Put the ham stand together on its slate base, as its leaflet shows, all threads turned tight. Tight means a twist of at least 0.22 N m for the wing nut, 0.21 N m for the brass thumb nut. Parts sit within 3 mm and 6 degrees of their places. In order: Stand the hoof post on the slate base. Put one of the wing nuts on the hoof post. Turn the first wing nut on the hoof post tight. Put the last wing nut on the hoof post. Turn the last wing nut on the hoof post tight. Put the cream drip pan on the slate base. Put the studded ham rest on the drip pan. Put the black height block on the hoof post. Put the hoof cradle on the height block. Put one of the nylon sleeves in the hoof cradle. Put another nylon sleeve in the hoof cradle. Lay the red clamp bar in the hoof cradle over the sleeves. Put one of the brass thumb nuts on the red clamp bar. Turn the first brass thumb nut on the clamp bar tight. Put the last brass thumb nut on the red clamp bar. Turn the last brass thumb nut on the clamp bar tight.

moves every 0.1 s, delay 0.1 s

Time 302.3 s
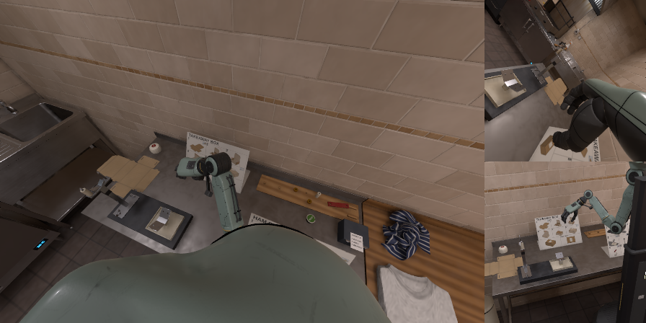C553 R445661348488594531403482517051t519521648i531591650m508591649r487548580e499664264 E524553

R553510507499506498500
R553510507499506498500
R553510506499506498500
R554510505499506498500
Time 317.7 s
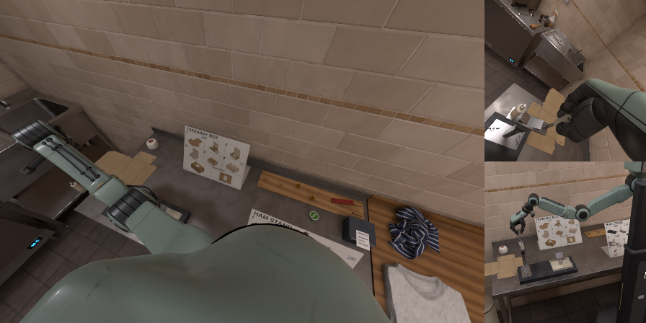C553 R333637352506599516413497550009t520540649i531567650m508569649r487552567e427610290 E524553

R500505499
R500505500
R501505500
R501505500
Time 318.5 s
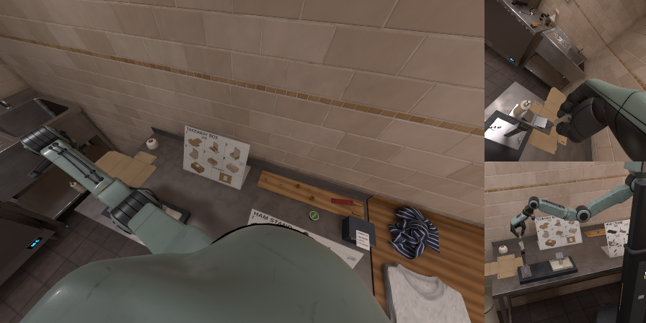C553 R333642352506599516413497550009t520540649i531567650m508569649r487552567e428612289 E524553

R500505500
R500505500
R501505500t500510497
R501506499
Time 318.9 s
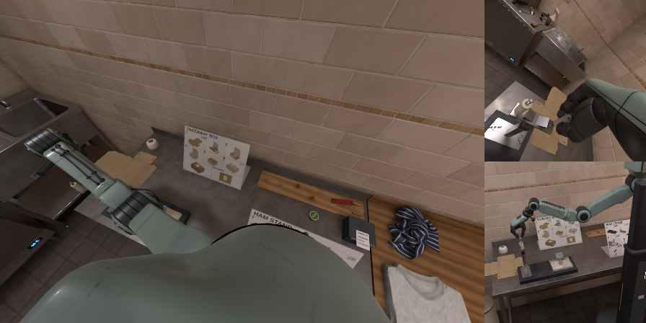C553 R333644352506599516413497550009t520540649i531567650m508569649r487552567e428612289 E524553

R500505500
R500505500
R500505500
R501506500
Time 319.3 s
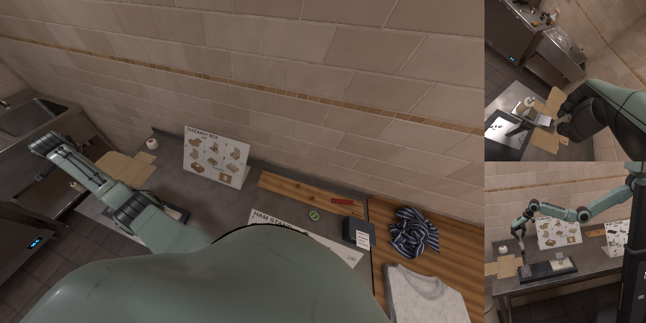C553 R333646352506599516413497550009t519540649i531567650m508570649r487552567e429613289 E524553

R501506500
R500506500
R500505500
R500505500
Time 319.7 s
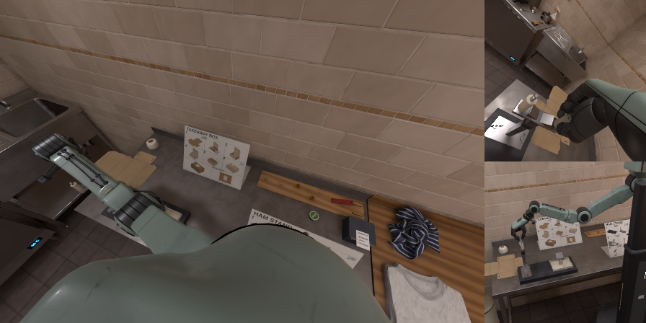C553 R333649352506599516413497550009t519540649i531567650m508570650r487552567e429614289 E524553

R501505500
R501505499
R500504500
hold
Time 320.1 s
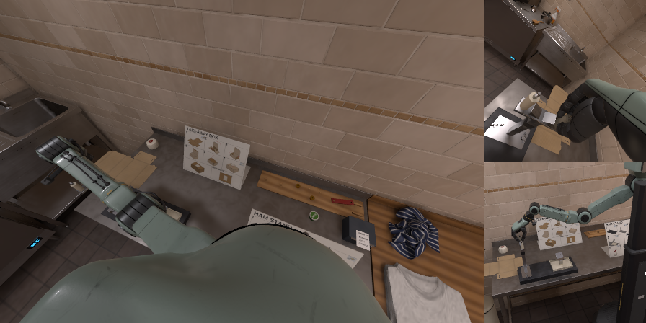C553 R333651352506599516413497550009t519540649i531567650m508570650r487552567e429615288 E524553

Rt501512497i499493498m500495498
Rt501513496i498492497m500494497
Rt502515495m500493497
hold
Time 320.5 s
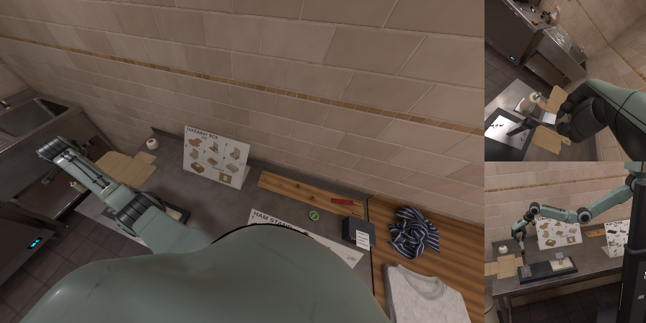C553 R333651352506599516413497550008t519540649i531566650m508570649r487552567e429615288 E524553

Rt501510497i499495498m500496498
Rt500502500i500499500m500499500
Rt500499500i501500500m500501500
Ri500501500
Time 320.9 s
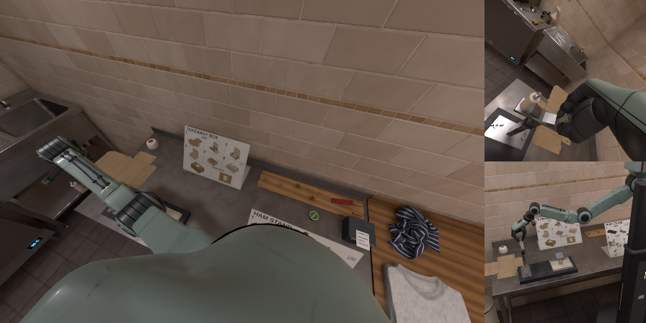C553 R333651352506599516413497550010t519539649i531567650m508570650r487552567e429615288 E524553

Rt500499500m500501500
Rt500499500i499501500m500501500
Rt500496500i500504500m500504500
Rt501492500i500512500m500509500r500498505
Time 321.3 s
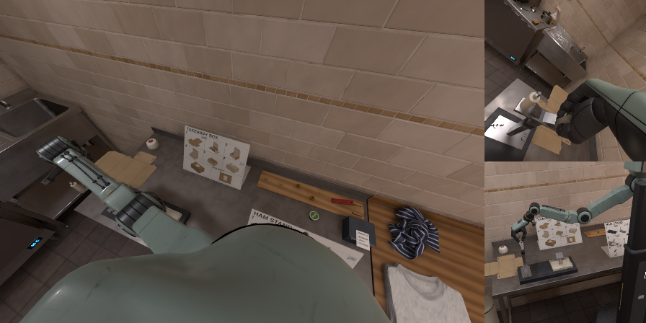C553 R333652352506599516413497550013t519538649i531568650m508572650r487552567e429615288 E524553

Rt501490500i500516500m500512500r500498506
Rt501491500i500515499m500511500r500499506
Rt500495500i500507500m500506500r500499507
Rt500499500r500499506
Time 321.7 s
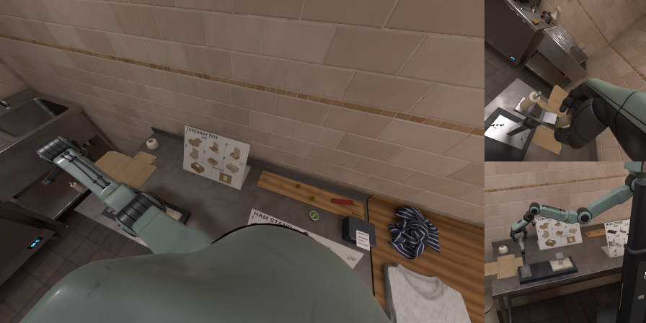C553 R333652352506599516413497550038t520527649i531585650m508584650r487550573e429615288 E524553

Rr500499505
hold
R500496499
R501487499r500500501
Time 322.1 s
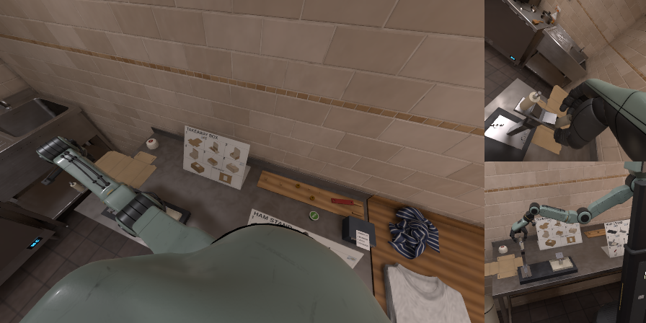C553 R333652352506599516413497550039t520527649i531585650m508585650r487549579e429615288 E524553

R501480500
R500480501
R500485501
R500493501
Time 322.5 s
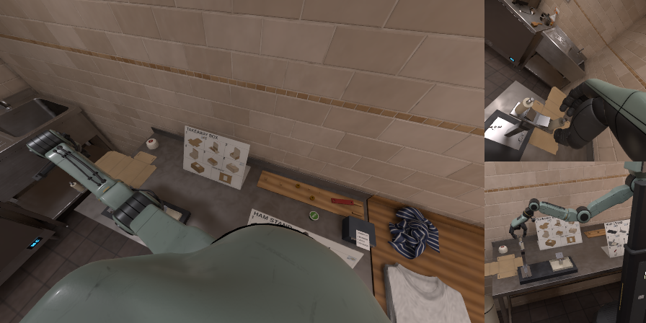C553 R333644352506599516413497550039t520527649i531585650m508585650r487549580e428613289 E524553

R500498501
hold
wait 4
R500500499
hold
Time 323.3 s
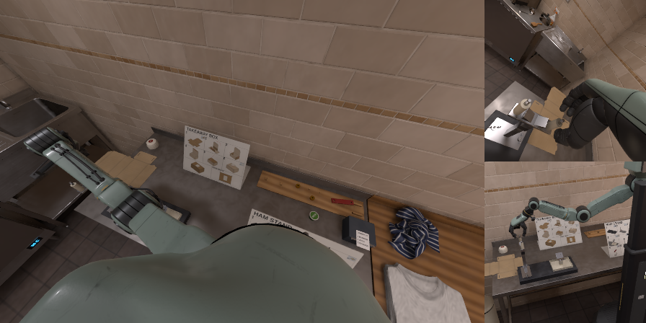C553 R333643352506599516413497550039t520527649i531585650m508585650r487549580e428612289 E524553

hold
R501499500
Rt500498501i500503501m500498499
Rt499488502i497515502m499485490
Rt500474501i496528501m499471470
Rt500469499i491532498m500473454
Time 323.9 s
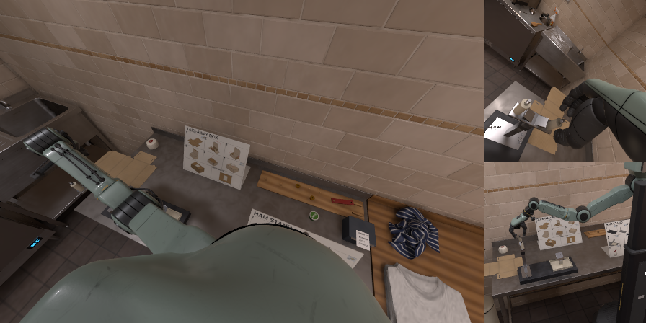C553 R333643352506599516413497550042t519524650i530590651m507581647r487549580e428612289 E524553

Rt501471497i492524496m501483458
Ri493513497m501494474
hold
Rm500499493
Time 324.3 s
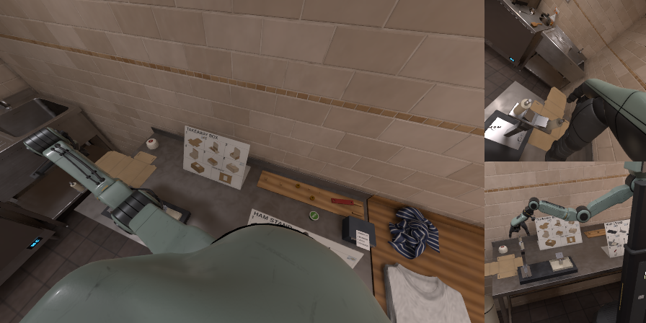C553 R333643352506599516413497550080t520489648i521623649m507553597r487549580e428612289 E524553

Rm500501495
hold
hold
hold
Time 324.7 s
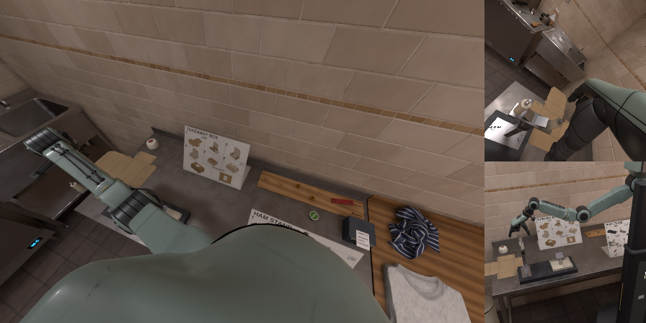C553 R333643352506599516413497550083t520487647i519625648m508553590r487549580e428612289 E524553

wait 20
R509501501t500507501i500492501
R520501502500501501500t500511501i500489501
R533503503500503502500t500513501i500487501
R543503503501503502500t500511500i500489500
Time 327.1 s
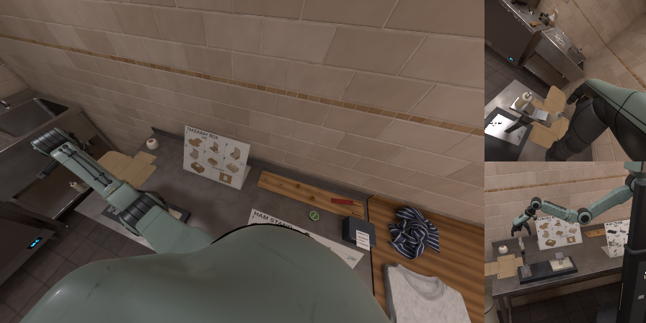C553 R339643353505599516414496551069t520495649i520615649m508553590r487549580e431616289 E524553

R550504503501503502500t499511500i500489500
R552504503500503502500t500510499i500489497
R554505502500504502500t500510495i500489491
R555505502500504502500t501511488i501490486
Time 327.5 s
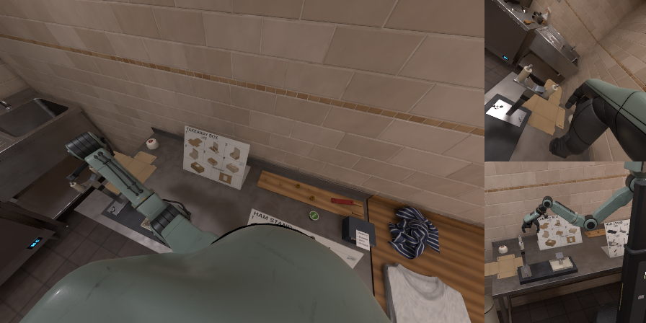C553 R360645354501598518417491555048t520509648i520601648m508553590r487549580e444633287 E524553

R555504502500504502500t501511483i502491484
R555503502501504502500t501506488i501497492
R555504502501504502500t501504491i501496495
R555504502501503502500t501505496i500501500
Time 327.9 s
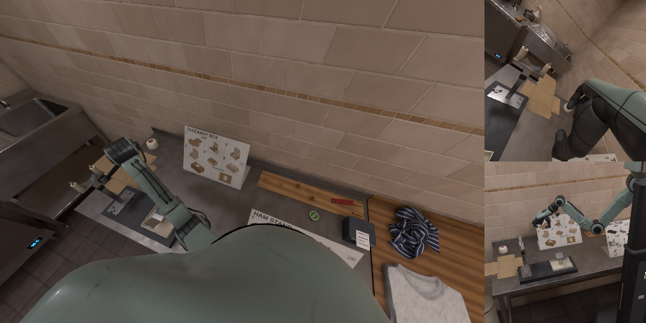C553 R384646355497598520421486559031t521521632i521590632m508553590r487549580e460646283 E524553

R555504502501504501500t501507497i500498500m500500499r500500499
R555503502500504501500t500499500i500500499m501500500r500499500
R555503502500504501500t500500499i500497499r500500501
R555504501501504501500t499499501i500498499r500500499
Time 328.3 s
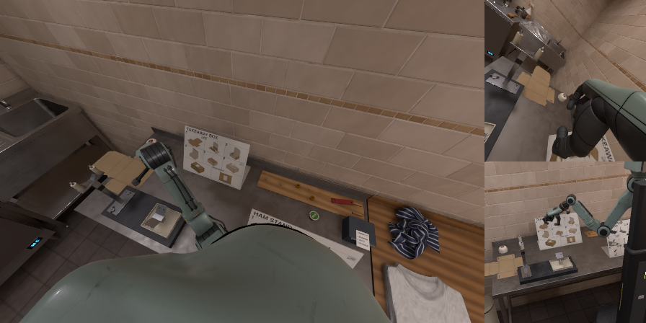C553 R408648355495598521425482563026t522525629i522589631m508553589r487548579e474655279 E524553

R555504501501505500500t500499500r500501500
R554504501500505500500t500501500m499500500
R554503500500504500500r500500501
R555503500500505500500
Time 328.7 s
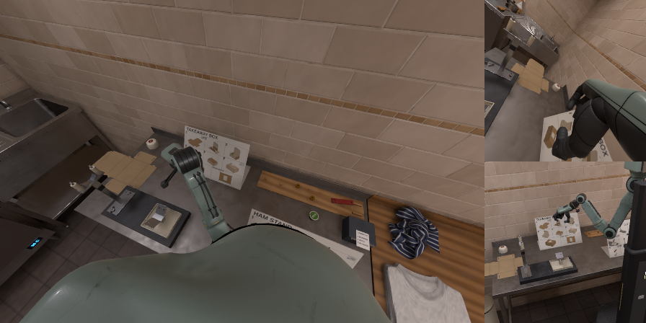C553 R432649355494597523429480568026t522525629i522587631m508553589r487549580e487660273 E524553

R555503500500505500500
R555504500500505500500
R555503499500506500500
R554503498501506499500
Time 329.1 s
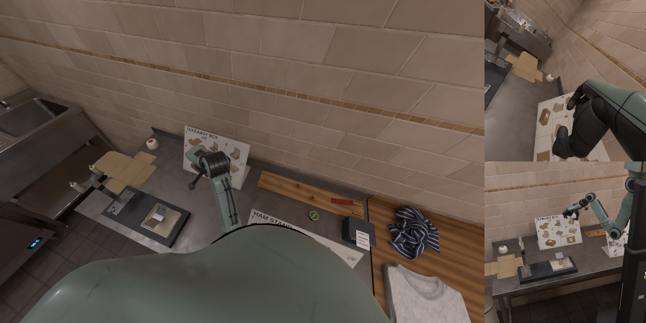C553 R456650355495597525435478572025t522526629i522587631m507553589r487549580e497663266 E524553

R554502497501506499500
R555502496500506500500
R555501495500507500500
R555501495500507500500
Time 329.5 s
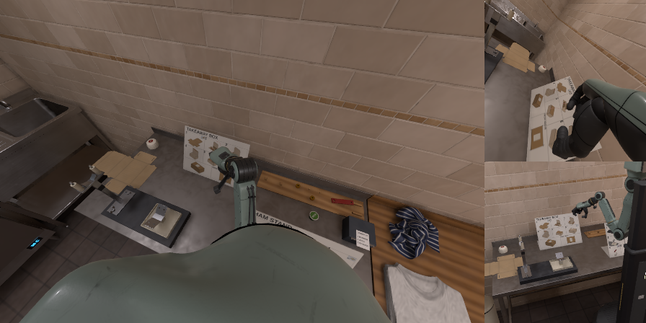C553 R480651353496596526441477578025t522526629i522587631m507553589r487549580e504665260 E524553

R554501494501507499500
R554501492501507499500
R553501491500507500500
R554501491500507499500
